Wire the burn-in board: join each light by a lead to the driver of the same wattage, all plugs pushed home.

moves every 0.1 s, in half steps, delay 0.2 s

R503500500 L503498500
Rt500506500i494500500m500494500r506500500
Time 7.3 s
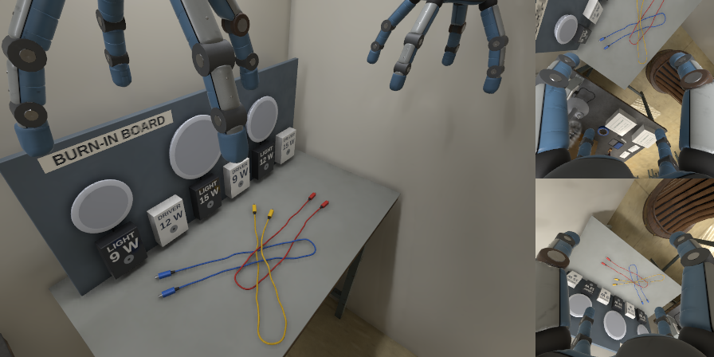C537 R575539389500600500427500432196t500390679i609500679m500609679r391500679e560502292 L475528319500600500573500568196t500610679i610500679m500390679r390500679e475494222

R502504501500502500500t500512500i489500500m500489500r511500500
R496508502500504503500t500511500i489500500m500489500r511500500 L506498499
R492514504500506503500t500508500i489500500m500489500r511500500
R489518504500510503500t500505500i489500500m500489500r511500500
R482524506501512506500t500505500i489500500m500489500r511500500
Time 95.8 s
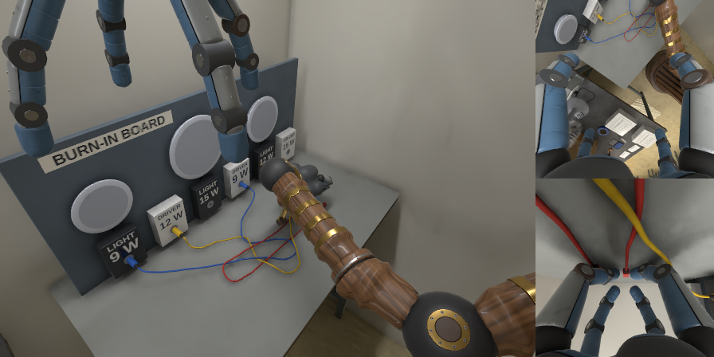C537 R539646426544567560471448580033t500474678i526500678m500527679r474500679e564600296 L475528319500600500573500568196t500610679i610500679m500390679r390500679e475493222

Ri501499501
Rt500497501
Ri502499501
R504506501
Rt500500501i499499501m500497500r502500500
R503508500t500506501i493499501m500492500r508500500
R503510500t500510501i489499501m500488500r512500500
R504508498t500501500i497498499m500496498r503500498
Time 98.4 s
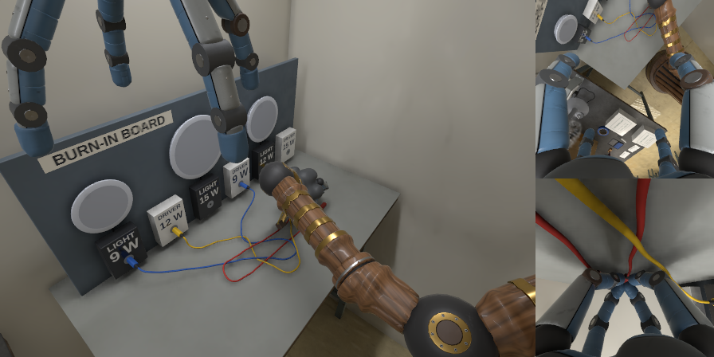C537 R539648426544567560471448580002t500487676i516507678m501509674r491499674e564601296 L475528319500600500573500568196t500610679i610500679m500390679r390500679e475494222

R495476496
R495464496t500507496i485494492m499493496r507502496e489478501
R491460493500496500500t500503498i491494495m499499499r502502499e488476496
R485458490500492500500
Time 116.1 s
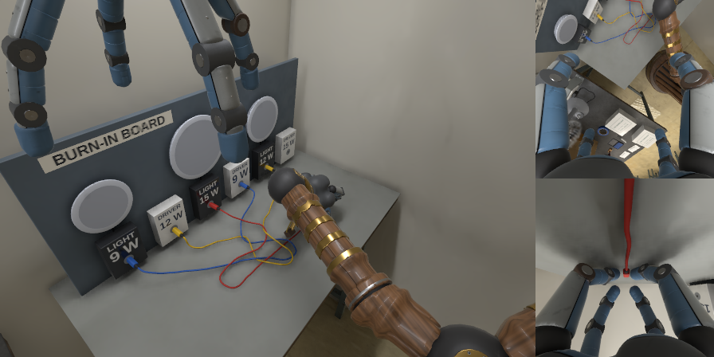C537 R546646415547567558475448581032t500475678i525501679m500527679r474500679e567602286 L475528319500600500573500568196t500610679i610500679m500390679r390500679e475493222

Rt500497501i502498501
R503504500
R504506501t500500501i498499501m500497500r503500500
R503508500t500507501i493499501m500491500r509500500
Rt500510501i489499500m500488500r512500500
R503506500t500501500i496498498m500495498r505500498
R503506500t500504496i490498493m500490493r510500493
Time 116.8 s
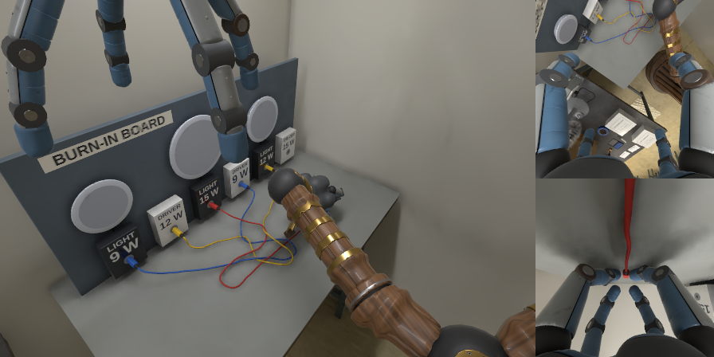C537 R545647415547567558475448581022t500480678i520502679m500522679r478500680e567603286 L475528319500600500573500568196t500610679i610500679m500390679r390500679e475493222

R501506498t500507494i483497489m500485490r515500490
R500504497t500509495i482497490m500485491r515500491
R500502497
R501502498t500508496i484495491
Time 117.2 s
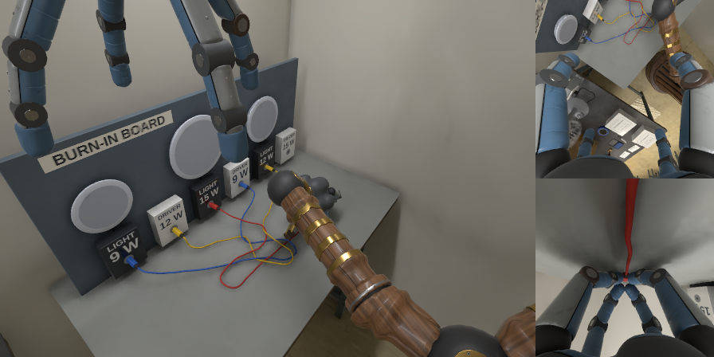C537 R545648414547567557475448581007t500484676i515505676m500510673r490499673e568603286 L475528319500600500573500568196t500610679i610500679m500390679r390500679e475493222

R501502498
hold
hold
hold
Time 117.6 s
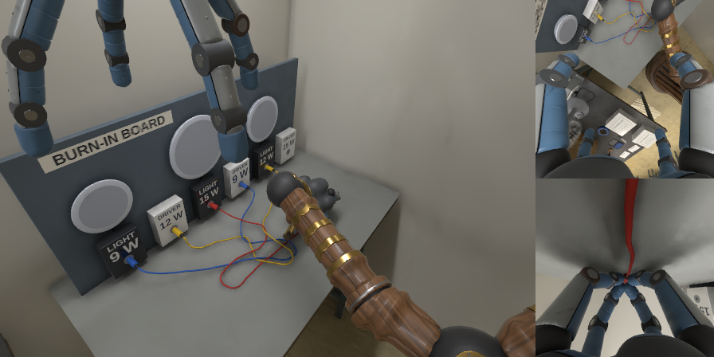C537 R545648414547567558475448581005t500485675i515505676m501510673r491498673e568603285 L475528319500600500573500568196t500610679i610500679m500390679r390500679e475493222

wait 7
R502496501t500508495i483494490m499490494r510502494
R500488503
R502476507t500507496i485495492m499493496r508502496
R503464510t500502499i492495496m499499500r501502500e488480506
R503458512500496500500t500501500i494495497m499501501r499502501e486478504
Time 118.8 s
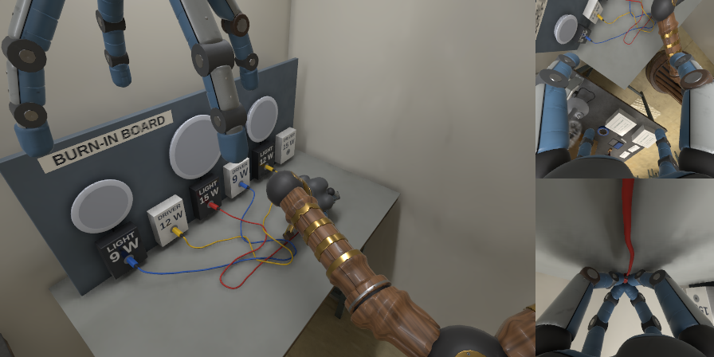C537 R544646415547567557475448581005t500485676i515505676m501509673r491498673e567602286 L475528319500600500573500568196t500610679i610500679m500390679r390500679e475493222

R500458516500490500500r500502500e490484503
R500464523500482500500i493495497e497492498
R500470528500476500500t500504498r502501499e499498494
R501478531502470501500e503502490
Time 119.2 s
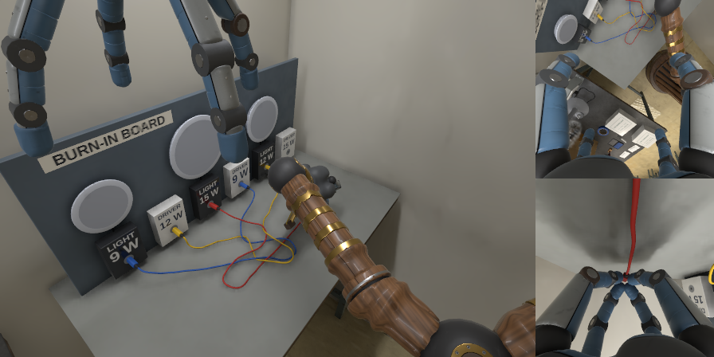C537 R544638418544567560471448580009t500483677i515504677m500511674r489499675e565599285 L475528319500600500573500568196t500610679i610500679m500390679r390500679e475493222

R501482534502464501500e504502488
R500482536500462500500t500506497i490496495m500496498r505501498
R500482536500462500500t500507497i488496494m500494497r507501497
R500482536502462501500t500509495i486496492m500492495r508501495
